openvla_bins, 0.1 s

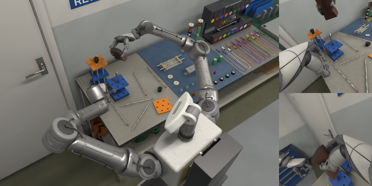R -131 -225 1480, -30 94 -12, -94 -28 21, 36, tips 13 20 135, 25 73 136, 7 71 136, -11 74 132. L -175 24 1473, 26 53 80, 28 76 -59, 5, tips 17 -35 122, 18 -66 124, 7 -47 80, -11 -44 72. Base. Camera 1362, 1 -63 -78

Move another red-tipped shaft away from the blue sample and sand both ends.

128 128 128 128 128 128 51 128 128 128 128 128 128 128 128 128 128 128 128 115 126 134 129 133 140 11 128 128 128 128 128 128 128 128 128 128 128 128 128 128 128
